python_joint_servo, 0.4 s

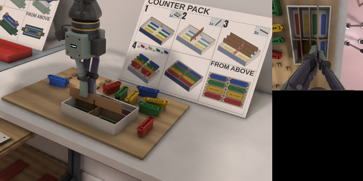R joints -48 105 75 119 -111 -94 21, 612 -109 904, 0 -3 -100, -100 9 0, 2. Torso joints 582. Camera 44 -477 1236, 83 34 -43, 42 -90 10
arm.servo_j([-0.837, 1.835, 1.306, 2.077, -1.940, -1.634, 0.370])
arm.gripper.move(0.002)
torso.move(0.582)

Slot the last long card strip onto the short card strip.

arm.servo_j([-0.831, 1.829, 1.308, 2.088, -1.941, -1.627, 0.354])
arm.gripper.move(0.000)
